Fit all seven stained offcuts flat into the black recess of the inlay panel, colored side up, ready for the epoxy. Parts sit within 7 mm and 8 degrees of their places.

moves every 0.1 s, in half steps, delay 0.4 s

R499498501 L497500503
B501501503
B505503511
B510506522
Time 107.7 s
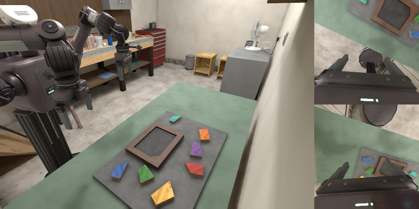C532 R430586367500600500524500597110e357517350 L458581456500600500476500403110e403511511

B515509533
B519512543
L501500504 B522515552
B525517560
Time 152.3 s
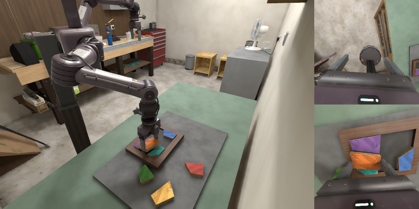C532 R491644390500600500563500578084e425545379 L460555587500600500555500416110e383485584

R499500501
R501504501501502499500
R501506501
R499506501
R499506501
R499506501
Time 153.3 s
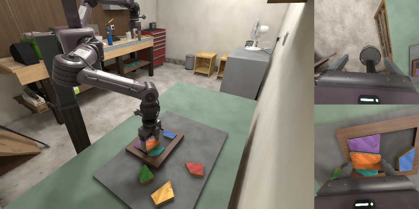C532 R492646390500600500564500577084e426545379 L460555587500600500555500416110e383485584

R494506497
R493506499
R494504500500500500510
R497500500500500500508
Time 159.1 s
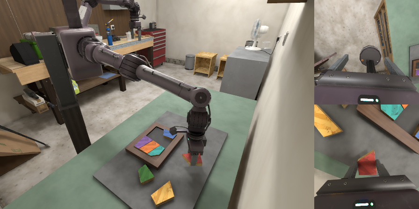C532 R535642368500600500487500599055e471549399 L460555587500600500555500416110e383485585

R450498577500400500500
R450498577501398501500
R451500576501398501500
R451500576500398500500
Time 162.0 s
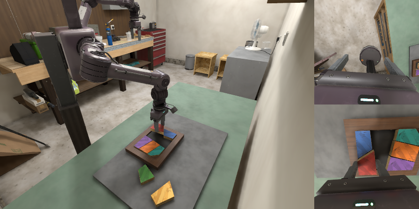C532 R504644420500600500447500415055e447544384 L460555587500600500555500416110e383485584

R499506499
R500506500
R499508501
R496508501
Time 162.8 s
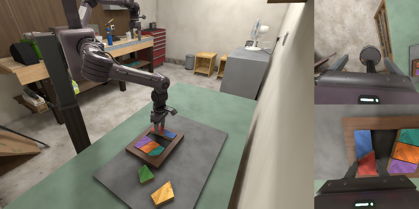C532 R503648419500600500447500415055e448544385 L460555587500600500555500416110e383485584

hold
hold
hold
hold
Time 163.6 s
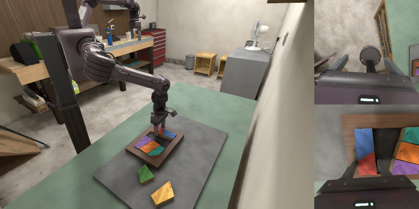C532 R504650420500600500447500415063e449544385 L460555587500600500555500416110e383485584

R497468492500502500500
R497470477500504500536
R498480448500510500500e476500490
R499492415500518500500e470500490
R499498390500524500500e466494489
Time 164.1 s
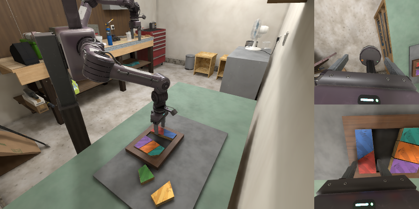C532 R504648420500600500447500415063e448544385 L460555587500600500555500416110e383485584

R497500377500526500500e472494492
R499498376500526500500e484496496
R499496376500526500500
R499498376499528499500
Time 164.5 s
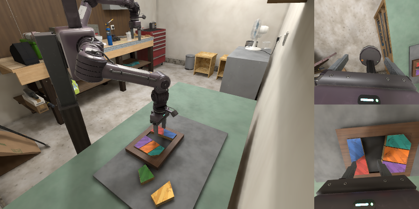C532 R504644406500600500439500421063e440543382 L460555587500600500555500416110e383485585

R500498374499528499500
R500498374500526500500
R500498377500526500500
R499500378497526500500
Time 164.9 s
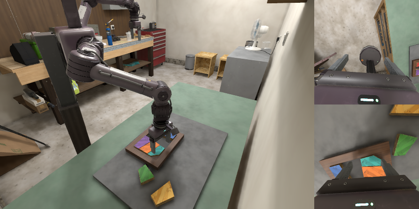C532 R504643378500600501424500435098e438542381 L460555587500600500555500416110e383485585

R497500385497526500500
R498502411499520499500
R501504442499512499500
R498508470
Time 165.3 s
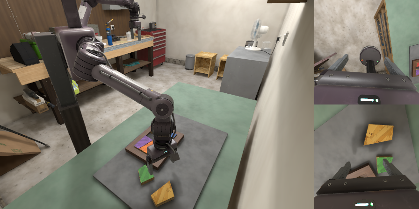C532 R505644350500600501412500453099e448543384 L460555587500600500555500416110e383485585

R497508492
R494504500
hold
hold
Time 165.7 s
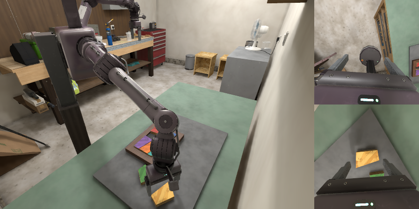C532 R505645333500600501407500464099e458548390 L460555587500600500555500416110e383485585

R499498501
hold
hold
hold
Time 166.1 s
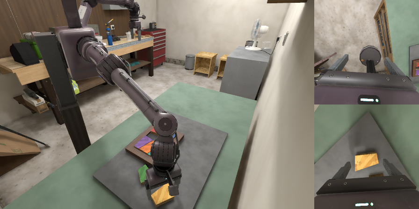C532 R505646332500600500407500464099e459548390 L460554587500600500555500416110e383485585

hold
R496496504
R494496506
hold
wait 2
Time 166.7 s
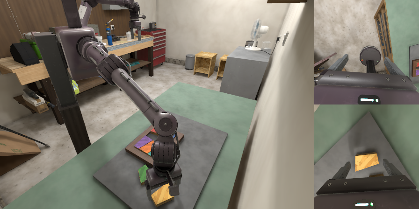C532 R505647332500600500407500464099e459548390 L460555587500600500555500416110e383485585

R497506500499502499500
R496516501
R496524501
R497526503500500500479
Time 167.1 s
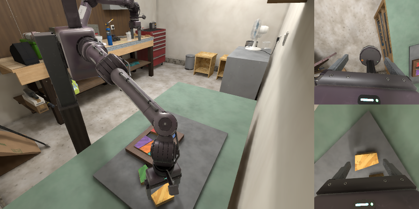C532 R505647332500600500407500464099e459548390 L460555587500600500555500416110e383485585

R497518503
R497510503
hold
hold
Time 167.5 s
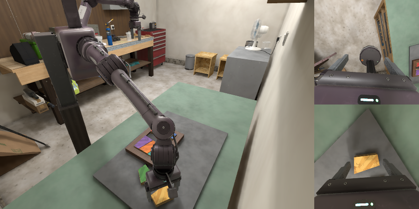C532 R505651332500600500406500465099e459549390 L460555587500600500555500416110e383485585

hold
hold
hold
hold
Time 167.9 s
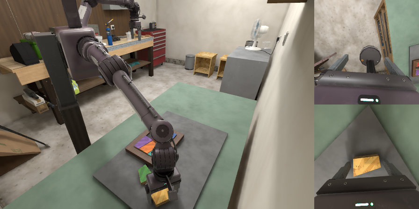C532 R505654332500600500406500465099e460549391 L460555587500600500555500416110e383485585

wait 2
R496476501500500500490
R497452503
R496442507500502500500
R493444516500506500500
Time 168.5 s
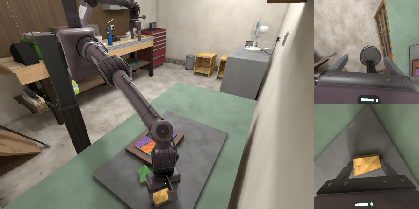C532 R505654332500600500406500465084e460549391 L460555587500600500555500416110e383485585

R489462545503520500500
R485484578501534501500e433474468
R486494603500544500500e423476473
R486494620500550500500e426490475
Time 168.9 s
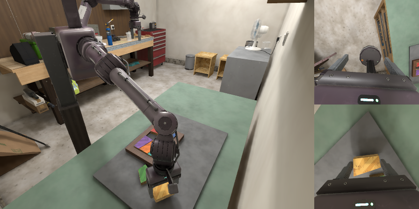C532 R505643333500600499406500467084e457547388 L460555587500600500555500416110e383485585

R486496632501554499500
R485500636501558499500
R485500636503558500500
R485500636503558500500e492502500
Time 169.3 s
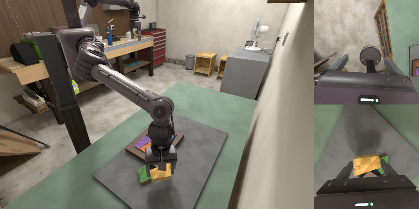C532 R502641351500600499400500494084e443542383 L460554587500600500555500416110e383485585

R485500633503556500500
R485502627503554500500
R488504601503544500500
R489510568501530501500
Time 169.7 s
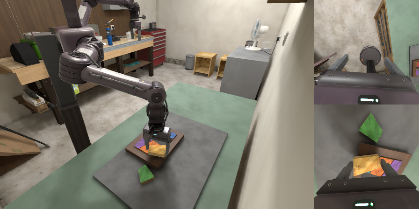C532 R499641384501600499409501542084e431543380 L460555587500600500555500416110e383485585

R492512534501516501500
R496510513
R497506503
R497502500
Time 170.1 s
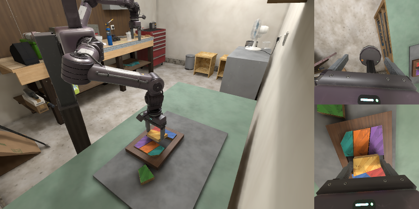C532 R497642406500600500428500569084e434544380 L460555587500600500555500416110e383485584

hold
hold
hold
hold
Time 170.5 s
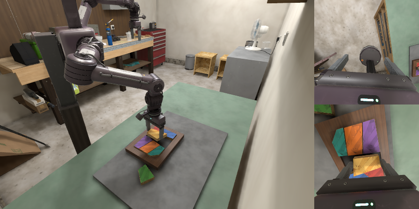C532 R497644407500600500429500571084e435545380 L460554587500600500555500416110e383485584

hold
R499498499
hold
hold
R497498500
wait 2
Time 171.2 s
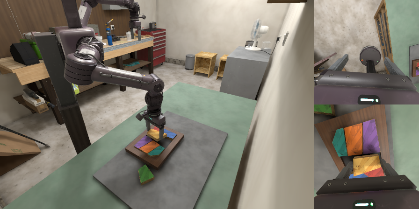C532 R497644407500600500429500570084e435545381 L460555587500600500555500416110e383485585

R497500500
R497502503
R496504504
R497506503
R496508501
R492506503
R489504506
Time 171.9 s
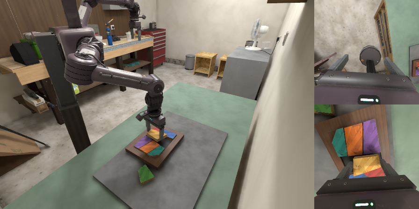C532 R496645407500600500429500570084e435545381 L460555587500600500555500416110e383485585

R492504506
R496506501
R497506500e506508500
R496506501
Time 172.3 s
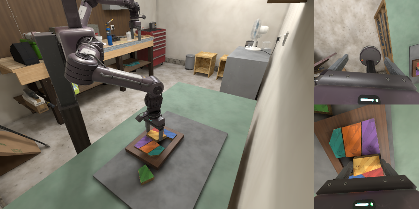C532 R496647408500600500429500570084e435545381 L460555587500600500555500416110e383485585

R493506504
R492508506500500500510
R494504503499500499508
hold
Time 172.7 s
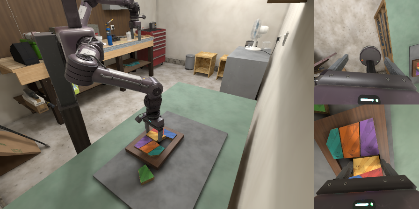C532 R495649408500600500429500570084e435545381 L460555587500600500555500416110e383485585

hold
hold
hold
hold
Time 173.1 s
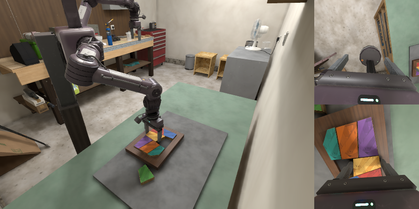C532 R494650409500600500429500570084e436545381 L460555587500600500555500416110e383485585

hold
R497486500
R496474499
R496470493
R494470480500502500492
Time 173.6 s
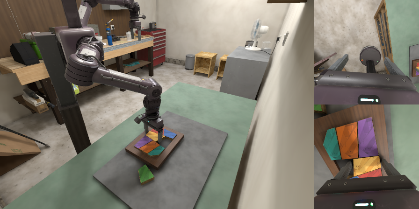C532 R494650409500600500429500570092e436545381 L460555587500600500555500416110e383485585

R488480452500506500500
R482492424500508500500e463496495
R478496403500510500500e463500498
R477498391500512500500
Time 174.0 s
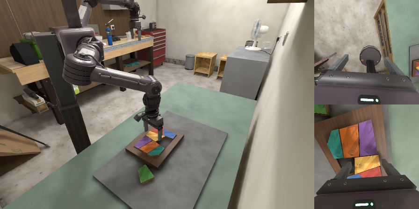C532 R494645408500600500429501571092e432544380 L460555587500600500555500416110e383485585

R476498387500512500500
R476498390500512500500
R476498393499512499500
R479500398499510499500e500504500
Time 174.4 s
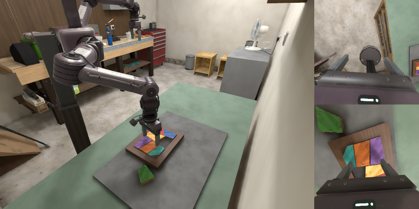C532 R491643389500600500434500575084e423543379 L460555587500600500555500416110e383485585

R482504421500508500500e508508500
R487508448500506500500
R493510473
R497510494
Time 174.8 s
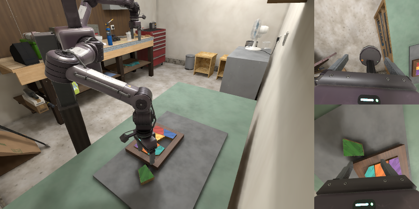C532 R486644365500600500441500581084e421542379 L460555587500600500555500416110e383485585

R499504501
hold
hold
R499510501
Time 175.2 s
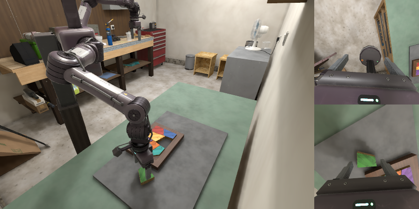C532 R484646355500600501444499583084e422542379 L460555586500600500555500416110e383485584

R500520503
R500524503
R499526501499500499478
R499518501
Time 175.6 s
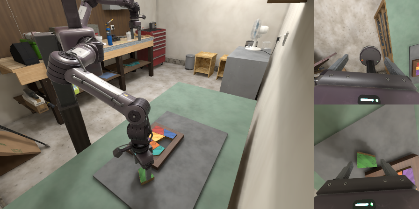C532 R484647355500600500444500583084e423543379 L460555587500600500555500416110e383485584

R499510501500500500500
R497504500
hold
hold
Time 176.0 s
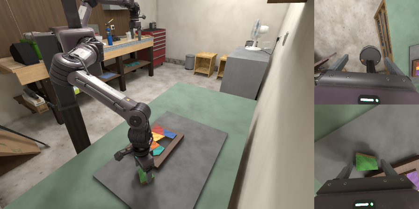C532 R485653355500600500444500583084e425545379 L460555587500600500555500416110e383485584

hold
hold
R497498500500500500490
hold
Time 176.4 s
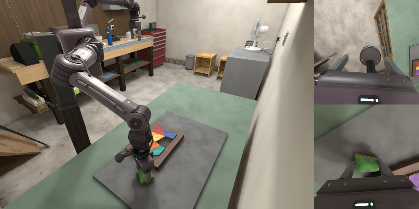C532 R485654355500600500444500583069e425545379 L460555587500600500555500416110e383485584

hold
R497476500
R497454503
R497444506500502500500
R502446510500508500500
R515464531500524500500
R529486556500544500500
R542496580500562500500e523514500
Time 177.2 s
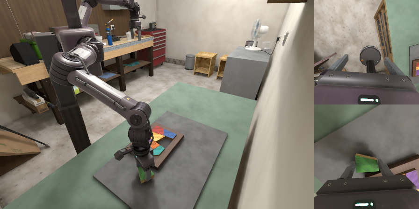C532 R485649355500600500444500583069e424543379 L460555587500600500555500416110e383485584

R548498594501572499500e533502501
R551498600501578499500e548500505
R551498600501580499500e552502506
R548498597500578500500e557506508
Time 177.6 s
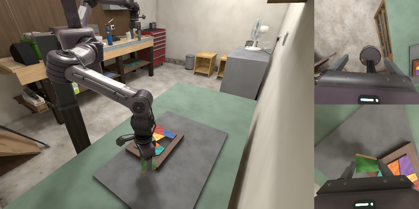C532 R490641364500600500467500594069e424543379 L460555587500600500555500416110e383485584

R543500590500572500500
R536504572501556499500
R520510548501538499500
R509510523501520499500
